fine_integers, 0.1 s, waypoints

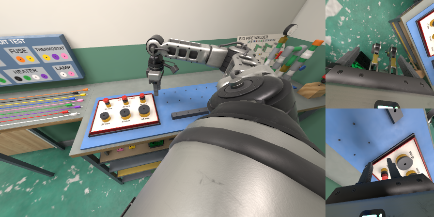R 383 -415 877, 0 0 -100, -43 90 0, 41. L 361 136 1057, 0 0 -100, 0 -100 0, 110. Base. Head -53 46. Camera 88 -65 1215, 42 -56 -72, -80 -60 0
38284,-41485,87735,-6937,30597,-61,4079,36058,13563,105719,31407,11,-13,11000,0,0,0,-9310,8003

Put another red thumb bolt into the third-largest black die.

31681,-44751,87474,-10104,29714,-7,4079,36101,13563,105690,31411,13,1,11000,15,8,7,-9293,8002
